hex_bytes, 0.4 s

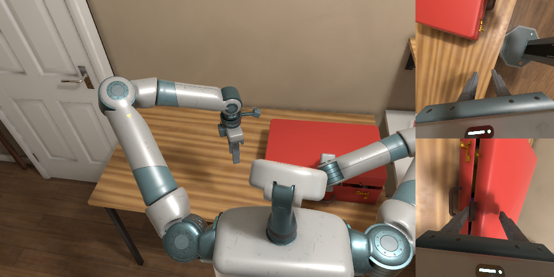R 325 1123 857, 15 77 62, 17 -64 75, 89. L -13 969 840, 0 100 0, 20 0 -98, 40. Base. Camera 2050, -8 72 69, 99 11 0

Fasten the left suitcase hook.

7FF78987A8008008004F2800800800800800800AF9800800800
